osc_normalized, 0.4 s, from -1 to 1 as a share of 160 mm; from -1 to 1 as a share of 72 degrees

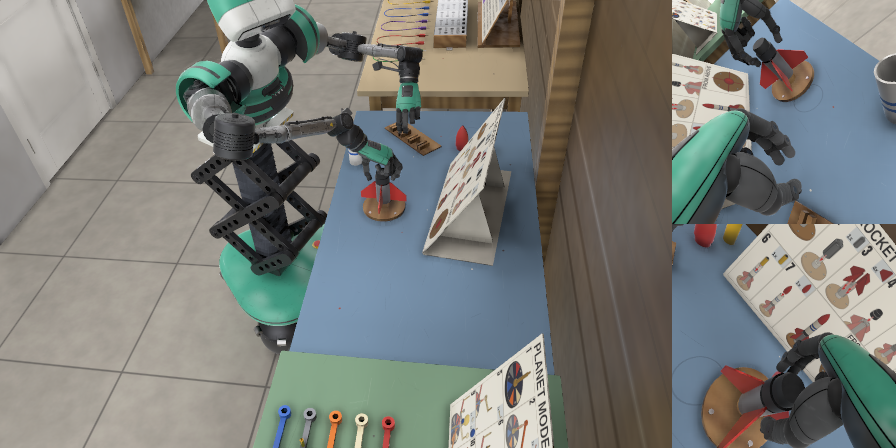R 488 -35 120, 1 -1 -100, 87 49 0, 53, tips 16 13 124, 24 80 126, 7 80 125, -10 40 66, -21 39 60. L 438 226 120, 0 0 -100, -35 94 0, 23, tips 15 -28 124, 24 -66 125, 6 -66 125, -10 -40 66, -22 -39 60. Base. Camera 1163 -1250 1193, -43 61 -67, 86 50 -10

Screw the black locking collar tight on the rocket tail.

[0.001, -0.004, -0.001, -0.009, -0.002, 0.401, -0.09, -0.007, 0.008, 0.000, 0.000, 0.000, 0.000, 0.000, 0.000, 0.000, 0.000, 0.000, 0.000, 0.000, 0.000, 0.000, 0.000, 0.000, 0.000, 0.000, 0.000, 0.000, 0.52, 0.000, 0.000, 0.000, 0.000, 0.000, 0.000, 0.000, 0.000, 0.000, 0.000, 0.000, 0.000, 0.000, 0.000, 0.000, 0.000, 0.000, 0.000]
